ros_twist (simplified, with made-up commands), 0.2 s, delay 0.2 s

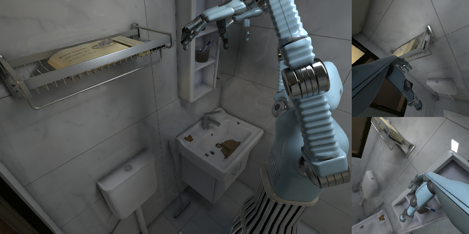R 284 -416 1647, 0 0 -100, 100 -7 0, 93, tips 16 33 128, 25 142 127, 6 142 127, -11 143 122, -27 145 107. L 428 -58 1722, 0 0 -100, -100 0 0, 108, tips 16 -23 126, 25 -155 127, 7 -155 127, -11 -156 122, -28 -156 103. Camera 434 628 1933, 12 -79 -60, -99 -13 -3

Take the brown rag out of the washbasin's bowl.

right_twist: {linear: {x: -0.004, y: -0.005, z: -0.043}, angular: {x: 0.00, y: 0.00, z: 0.00}}
right_gripper: {position: 0.068}
right_thumb: {thumb_x: 0.000, thumb_y: 0.000, thumb_z: 0.000}
right_index: {index_x: 0.000, index_y: -0.009, index_z: 0.000}
right_middle: {middle_x: 0.000, middle_y: -0.008, middle_z: 0.000}
right_ring: {ring_x: 0.000, ring_y: -0.009, ring_z: 0.000}
right_little: {little_x: 0.001, little_y: -0.013, little_z: 0.004}
left_twist: {linear: {x: 0.003, y: 0.003, z: 0.000}, angular: {x: 0.00, y: 0.00, z: 0.00}}
left_gripper: {position: 0.108}
left_thumb: {thumb_x: 0.000, thumb_y: 0.000, thumb_z: 0.000}
left_index: {index_x: 0.000, index_y: 0.000, index_z: 0.000}
left_middle: {middle_x: 0.000, middle_y: 0.000, middle_z: 0.000}
left_ring: {ring_x: 0.000, ring_y: 0.000, ring_z: 0.000}
left_little: {little_x: 0.000, little_y: 0.000, little_z: 0.000}
